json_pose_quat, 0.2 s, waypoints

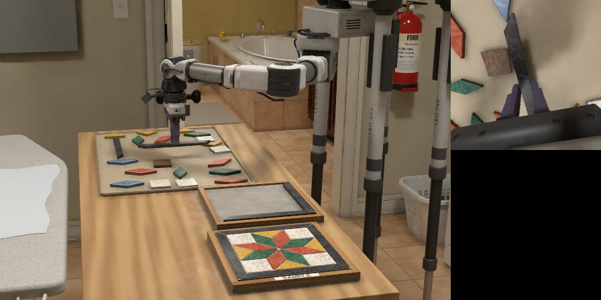R 702 -62 65, 0 -1 -100, -21 -98 0, 20. Base. Camera 1436 1832 655, -41 -86 -29, -90 43 0
{"arm": {"position": [0.702, -0.062, 0.065], "rotation": [0.003, 0.994, -0.107, 0.001], "gripper": 0.020}, "base": [0.000, 0.000, 0.000]}

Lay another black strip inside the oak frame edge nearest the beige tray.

{"arm": {"position": [0.682, 0.036, 0.085], "rotation": [-0.002, 0.994, -0.107, 0.001], "gripper": 0.013}, "base": [0.000, -0.001, 0.000]}
